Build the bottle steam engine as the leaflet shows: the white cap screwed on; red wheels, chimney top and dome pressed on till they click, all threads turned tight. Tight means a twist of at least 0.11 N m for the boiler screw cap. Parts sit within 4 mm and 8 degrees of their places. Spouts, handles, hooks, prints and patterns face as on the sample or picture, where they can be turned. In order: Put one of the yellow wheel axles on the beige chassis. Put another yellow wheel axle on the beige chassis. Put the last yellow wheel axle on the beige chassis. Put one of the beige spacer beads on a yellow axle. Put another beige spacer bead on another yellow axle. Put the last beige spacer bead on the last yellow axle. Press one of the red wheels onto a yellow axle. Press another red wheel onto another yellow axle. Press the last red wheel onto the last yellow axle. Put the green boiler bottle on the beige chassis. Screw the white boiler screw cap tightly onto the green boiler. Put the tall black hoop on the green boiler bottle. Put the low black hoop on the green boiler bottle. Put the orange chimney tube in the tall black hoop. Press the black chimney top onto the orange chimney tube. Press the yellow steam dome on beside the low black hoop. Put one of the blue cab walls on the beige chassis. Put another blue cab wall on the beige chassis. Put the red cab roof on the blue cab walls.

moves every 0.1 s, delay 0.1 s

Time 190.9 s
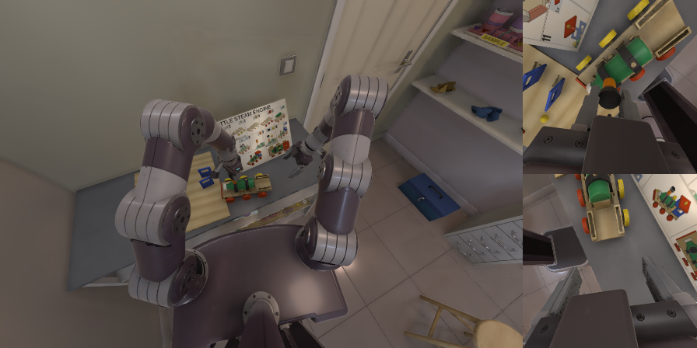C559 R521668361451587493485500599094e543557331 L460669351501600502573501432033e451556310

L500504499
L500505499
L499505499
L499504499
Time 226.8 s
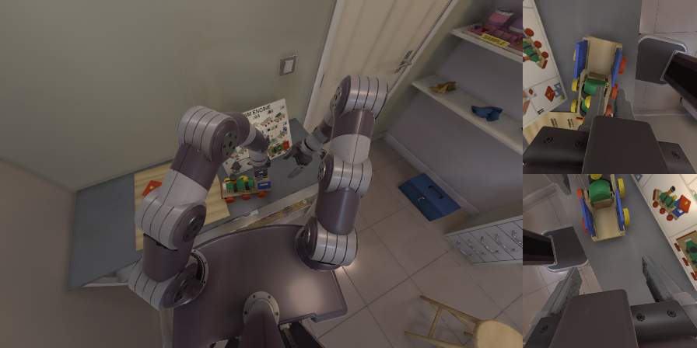C559 R521668361450587492485500599094e543557331 L486665349500600502521502402018e465557306

L447498500499496501500
L447500500500495501500
L447500500500495501500
L446500500500495500500
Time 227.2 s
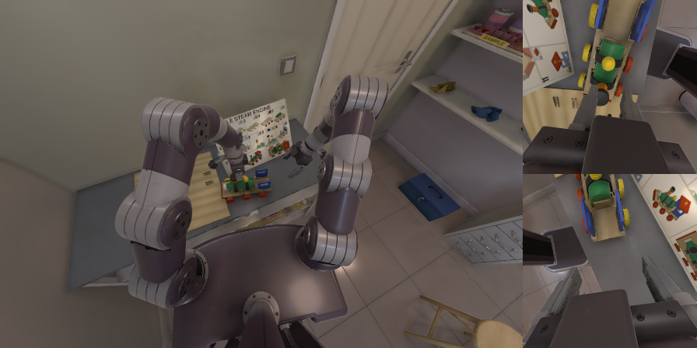C559 R521668361450587493485500599094e543557331 L464663350501600501527501404036e453553307

L446499500500495500500
L446500500500495501500
L446500501500494501500
L447500501500494501500
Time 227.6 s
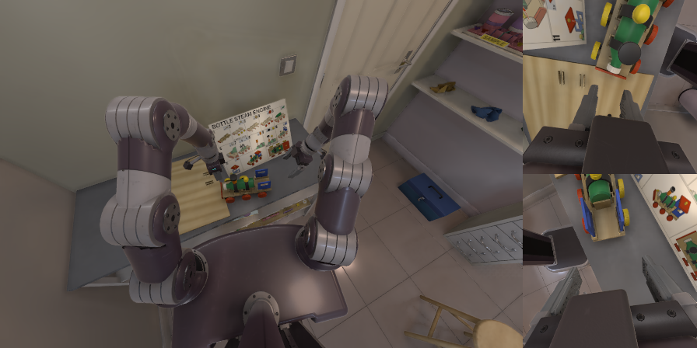C559 R521668361450587493485500599094e544557331 L438664351501600501536501407036e436552308

L447500500500495501500
L446500500500495501500
L446500501500494501500
L447500500499494501500
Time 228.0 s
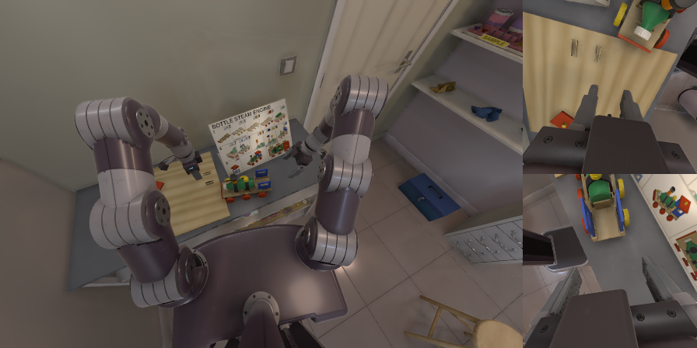C559 R521668361450587493485500599094e544557331 L418663352501600501542501409036e427553308

L447500500500495501500
L447500501500495501500
L447500501500494501500
L446500501500494501500
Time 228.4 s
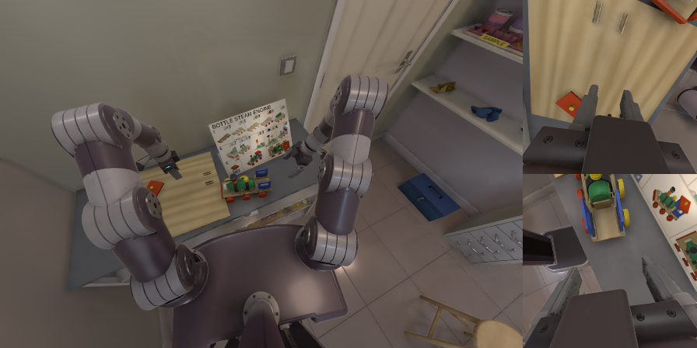C559 R521668361451587493485500599094e544557331 L392663353501600500550500414036e411559308

L446500501500495501500
L447501500500495501500
L448505500500495501500
L450512501500495500500
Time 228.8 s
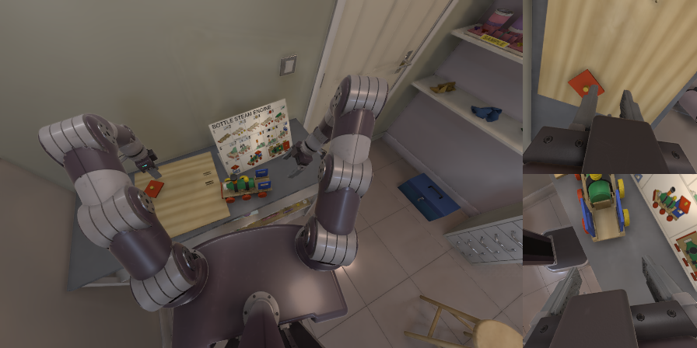C559 R521668361451587493485500599094e544557331 L369664353500600500557500418036e399567308

L458524501501495501500
L468537500501495501500
L479546499500496501500
L488548499500496501500
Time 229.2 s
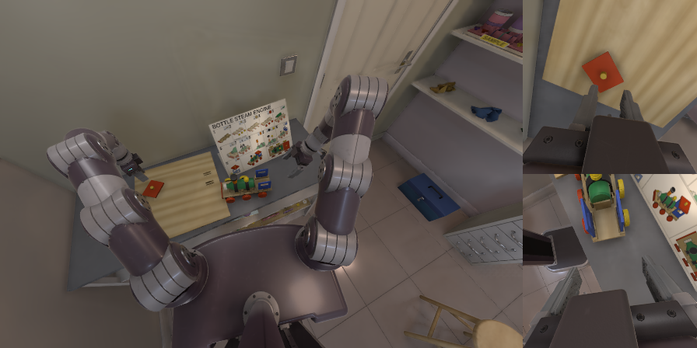C559 R521668361451587493485500599094e544557331 L354673354501600500562499422036e391580309

L495541499
L499530499501498501500
L501516499
hold
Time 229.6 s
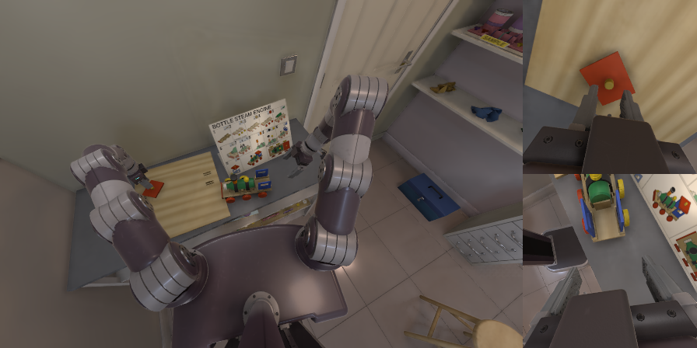C559 R522668361451587493485500599094e544557331 L350691354501600500565499424036e387594311

hold
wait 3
L501499500
hold
hold
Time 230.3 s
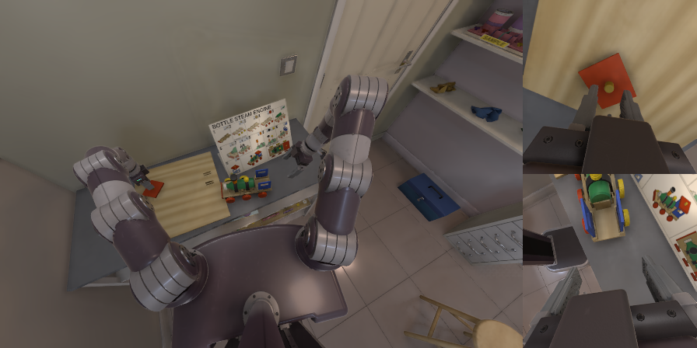C559 R521668361451587493485500599094e544557331 L350692354500600500566500425036e387595311

L501499499
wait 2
L500508498
L499516498
L500519498
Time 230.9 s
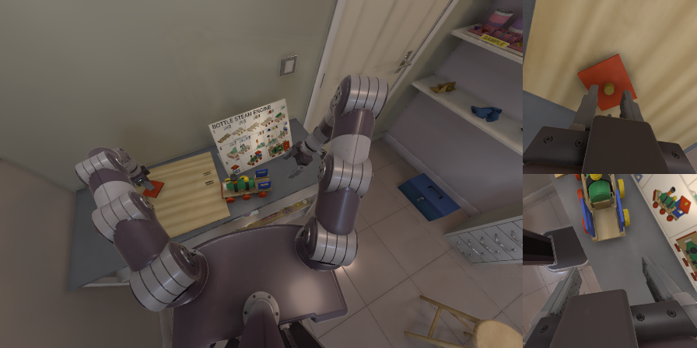C559 R521668361451587493485500599094e544557331 L350695354500600500566500425036e387596312

L500516499
L501509499
hold
L501499499
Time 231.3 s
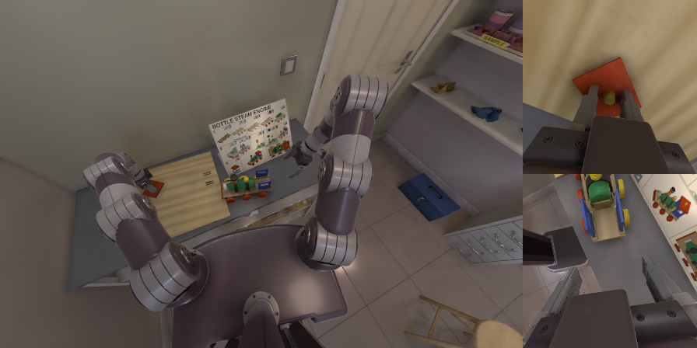C559 R521668361451587493485500599094e544557331 L350701354500600500566500425036e387603312

L501499499500500500464
hold
hold
hold
hold
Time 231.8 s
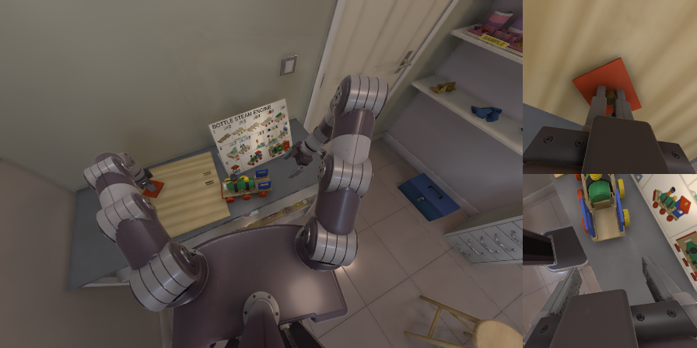C559 R521668361451587493485500599094e544557331 L350701354500600500566500425015e387603312

hold
L500486499500499500500
L501471499
L502458500500499500500
L504451500500498500500
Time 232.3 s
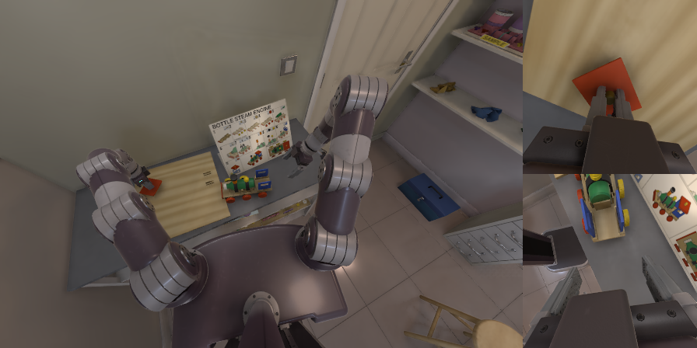C559 R522668361451587492485500599094e544557331 L350693354500600500567500425015e387597311

L507446500500497500500
L511446499499497500500
L517449500499497500500
L524454500500497499500
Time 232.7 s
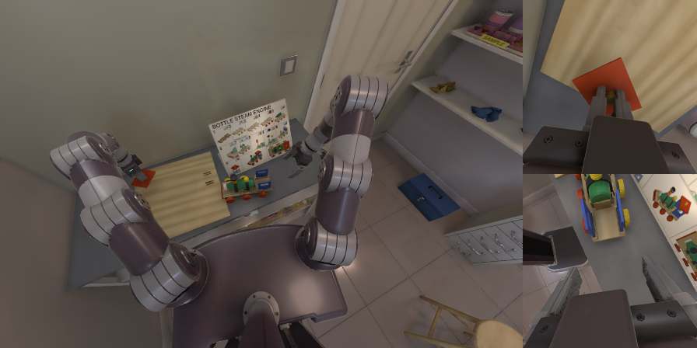C559 R521668361451587492485500599094e544557331 L354671354499600500570501428015e391579309

L535466501500497499500
L545478501499497499500
L551488501499496499500
L554495501500496499500
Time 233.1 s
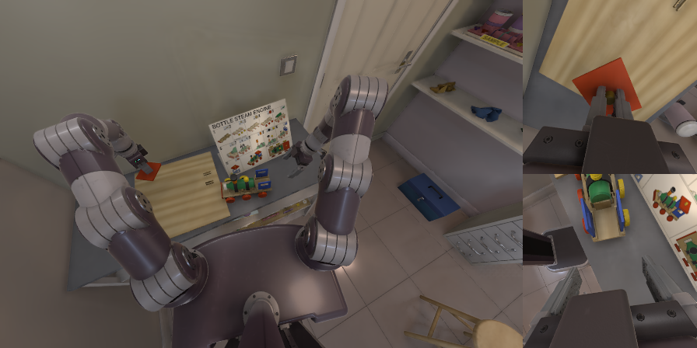C559 R521668361451587492485500599094e544557331 L370658355500600500573500432015e401564307

L553499501500497500500
L553499501500497500500
Re500502501 L553499501500496499500e526487504
L554499501500496499500
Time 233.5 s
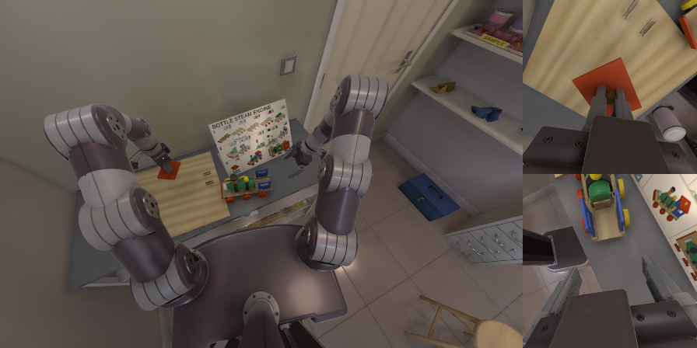C559 R521668361451587492485500599094e544557331 L393658355499600500577501436015e413557307

L554500501500496499500
L554499501500496499500
L554499500500497499500
L553499501500497499500
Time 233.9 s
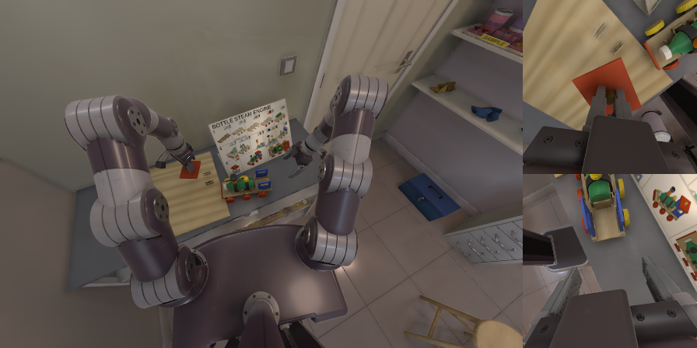C559 R521668361451587493485500599094e544557331 L419658356500600500581500441015e428552307

L553500501500496499500
L553500501500496499500
L553499501500496499500
L554499501500497499500
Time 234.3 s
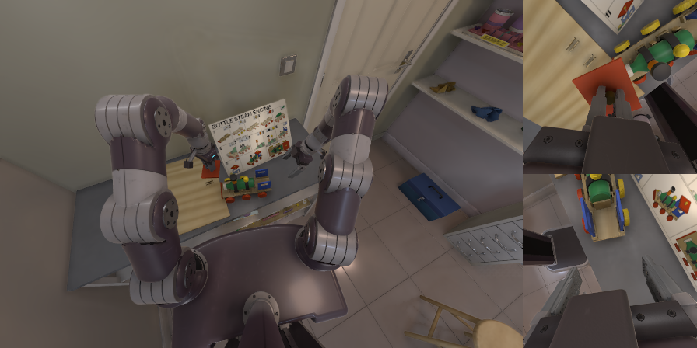C559 R521668361451587492485500599094e543557331 L439658356500600500584500445015e437551308

L554500501500497499500
L553500501500496499500
L553499502500496499500
L553499502500497499500
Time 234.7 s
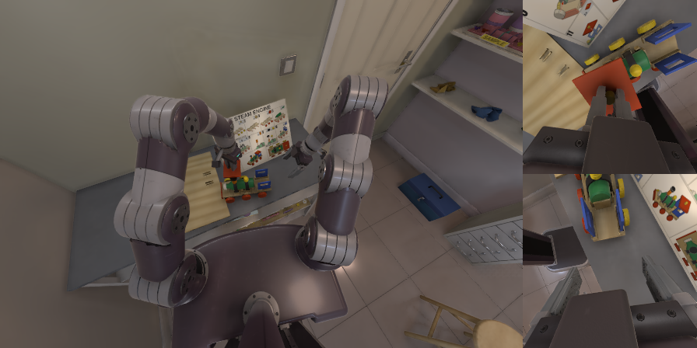C559 R521668361451587493485500599094e543557331 L465658357500600499587500450015e453553308

L553501501501497499500
L552504501500497500500
L548513501500497499500
L541523501
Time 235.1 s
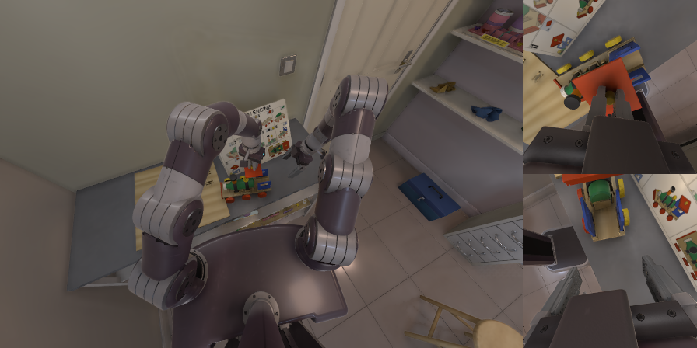C559 R521668361451587493485500599094e543557331 L488660357500600499589500454015e465559310

L526527500501498499500
L512525499
L503514499
L500504499
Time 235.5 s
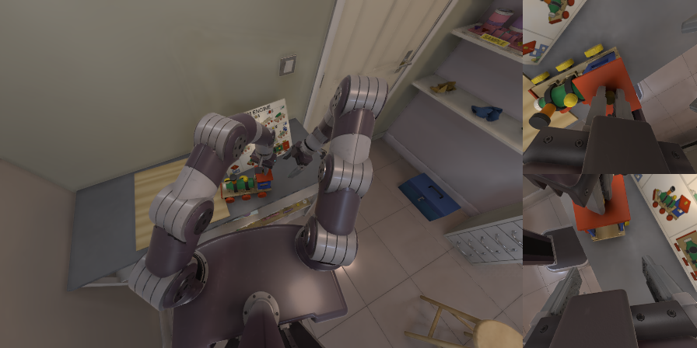C559 R521668361451587493485500599094e543557331 L495670357500600499590499456015e470566312

hold
hold
hold
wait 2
L498499499
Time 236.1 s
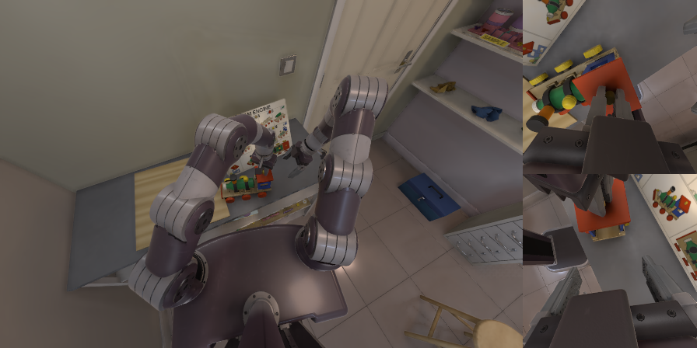C559 R521668361451587493485500599094e543557331 L495670358501600500590499456015e470567312

hold
hold
hold
L499501498
L498503498
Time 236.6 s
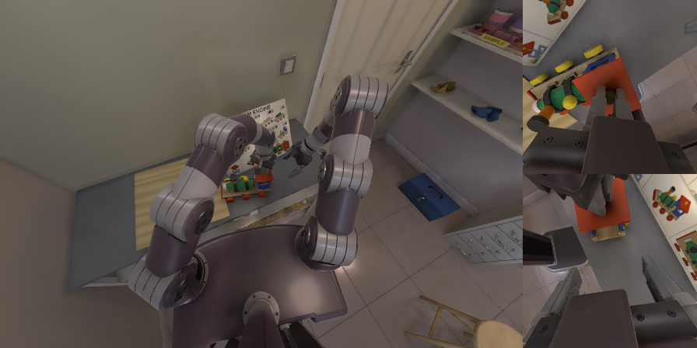C559 R521668361451587493485500599094e543557331 L495671358501600500590499456015e470567312

L497504499499499501500
L497504499
L498504499
L499505499
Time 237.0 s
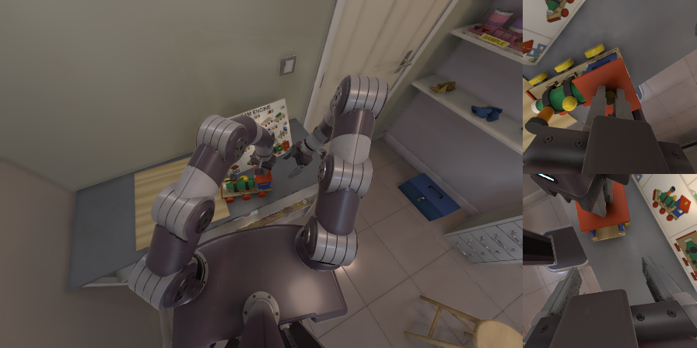C559 R521668361451587493485500599094e543557331 L494673358500600499590500457015e471569313

L499505499
L499505499
L499504499
L499505499
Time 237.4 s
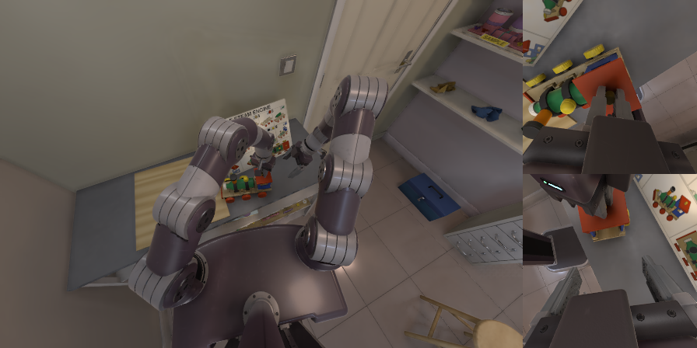C558 R521668361451587493485500599094e543557331 L494675358500600498590500457015e471570314

L499505499
L499504499
L499499500
hold
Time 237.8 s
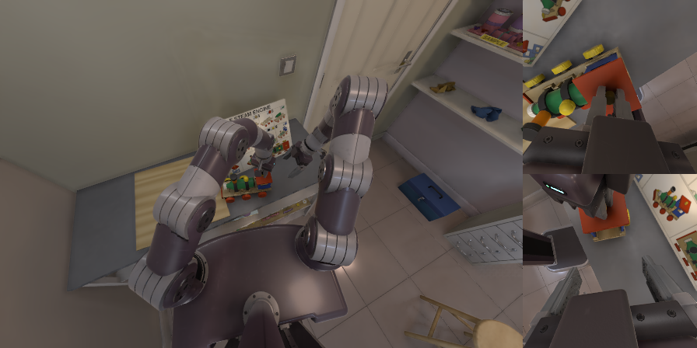C558 R521668361451587493485500599094e543557332 L494676358500600499590499457015e471571315

hold
hold
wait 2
L499500499501500500514
hold
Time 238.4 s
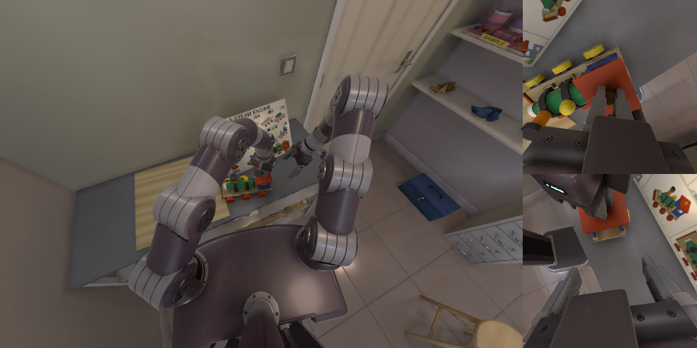C559 R521668361451587493485500599094e543557331 L494675358500600498590499457015e471571314

hold
hold
L499497499
L499487499
L498476497
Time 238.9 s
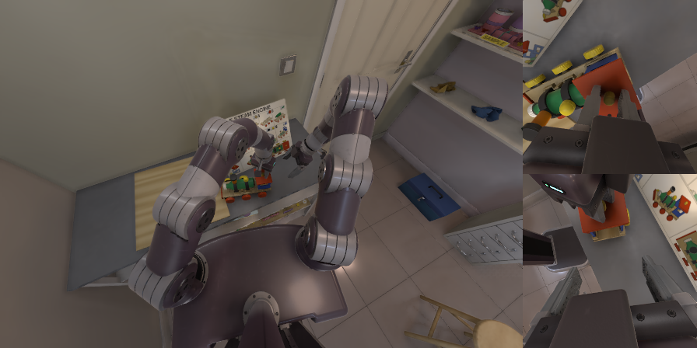C559 R521668361451587493485500599094e543557331 L494675358500600499590500457029e471570314

L495467491
L492463483500500500540
L488462473499500500540
L484463467499500500537
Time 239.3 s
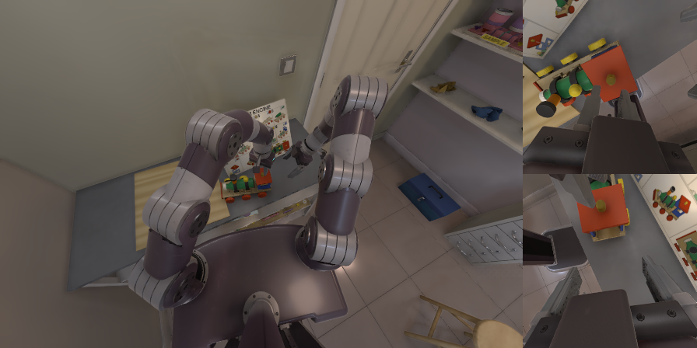C559 R521668361450587492485500599094e543557331 L492662354500600500590500457033e468560308

L483464465
L484468466
L487480472499500501500
L490492480
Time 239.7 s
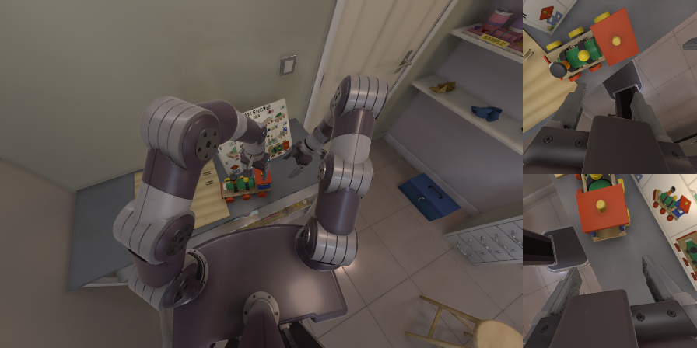C558 R521668361450587492485500599094e543557331 L486648340501600500590499457070e461545295

L495498490
L498499497
hold
hold
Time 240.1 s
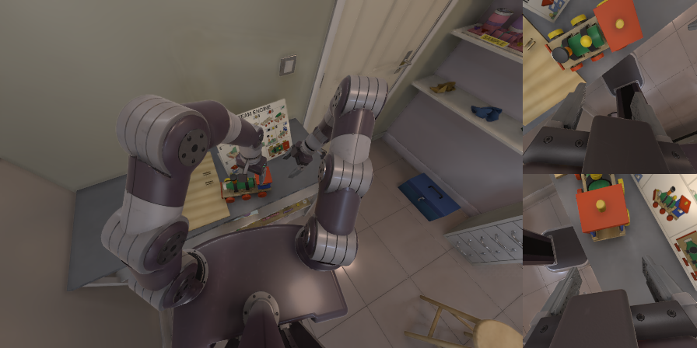C558 R521668361450587492485500599094e543557331 L483646335500600499590500457070e459542291

hold
hold
L499499498
hold
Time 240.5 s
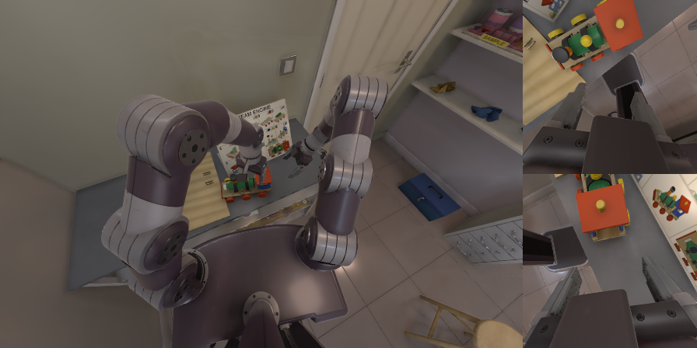C558 R521668361451587493485500599094e543557331 L483646335500600499590500457070e459542291

hold
hold
hold
hold
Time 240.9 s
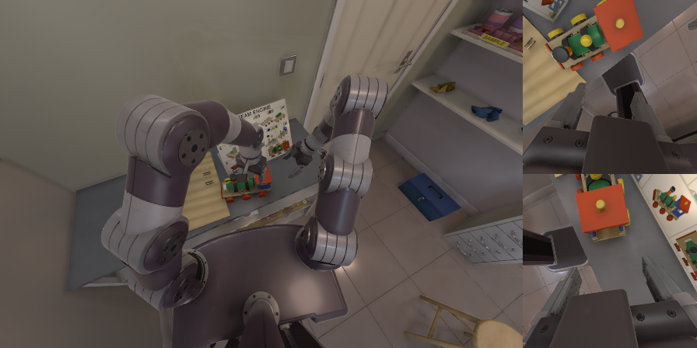C559 R521668361451587493485500599094e543557331 L483646335500600499590500457070e459542291

done
